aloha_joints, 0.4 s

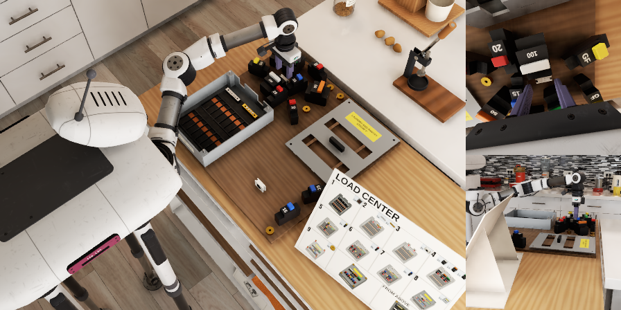R joints -47 105 82 71 78 102 155, 831 104 81, 0 0 -100, 2 100 0, 44. Torso joints 528. Base. Camera -8 -806 1476, 30 45 -84, 78 -62 -6
[-0.819, 1.829, 1.439, 1.244, 1.362, 1.779, 2.702, 0.40, 0.528, 0.000, 0.000, 0.000]

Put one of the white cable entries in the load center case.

[-0.825, 1.820, 1.443, 1.259, 1.369, 1.766, 2.696, 0.40, 0.528, 0.000, 0.000, 0.000]
